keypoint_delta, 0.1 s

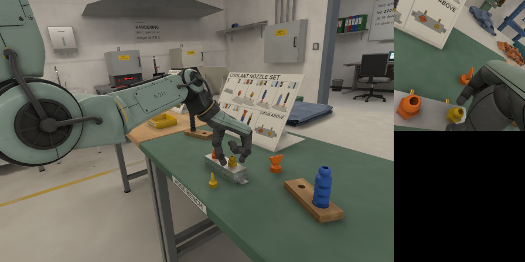R 85 300 586, 0 100 -1, 98 0 18, 21, tips 19 28 149, 20 85 150, 8 51 87, -13 49 79. Camera 1200, -3 33 94, 100 8 0

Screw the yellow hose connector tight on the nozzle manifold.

R500501499499500491501500513t500500500i500499500m500500501r500500500
